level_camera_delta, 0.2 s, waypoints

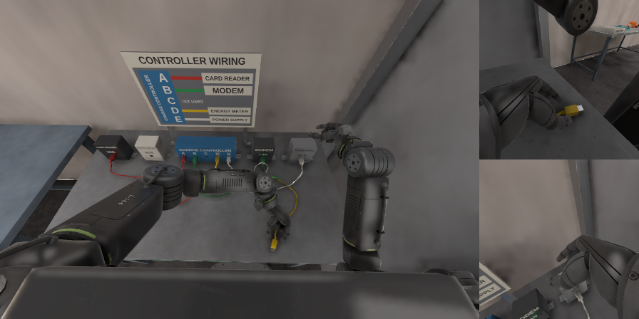R 244 399 391, -60 53 60, 70 0 71, 18, tips 13 18 105, 12 61 105, 5 36 62, -9 34 55, -18 32 50. L 125 636 120, -19 75 -63, -97 -4 24, 19, tips 13 -18 105, 13 -61 106, 5 -37 62, -8 -34 56, -18 -33 50. Base. Camera 664, 0 82 57, 100 0 0

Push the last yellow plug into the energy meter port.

R500500500500500500499t500500500i500500500m500500500r500500500l501500499 L495513489500497501499t500500500i500500500m500500500r500500500l500500500 B500500500
